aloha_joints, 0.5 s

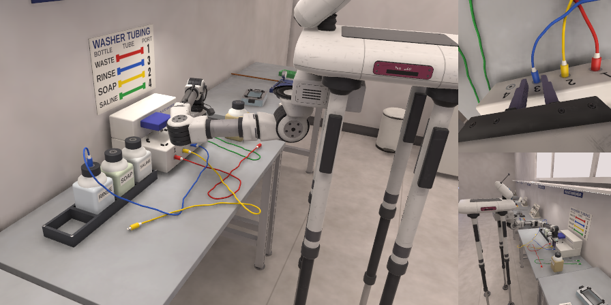R joints -16 81 84 101 -82 -97 -75, 663 -291 102, 0 0 -100, 17 99 0, 28. Torso joints 656. Base. Camera 157 1217 823, 20 -87 -45, -97 -25 4
[-0.271, 1.413, 1.467, 1.762, -1.430, -1.701, -1.307, 0.25, 0.656, 0.000, 0.000, 0.000]

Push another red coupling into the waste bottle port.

[-0.232, 1.432, 1.457, 1.879, -1.397, -1.691, -1.187, 0.25, 0.656, 0.000, 0.000, 0.000]
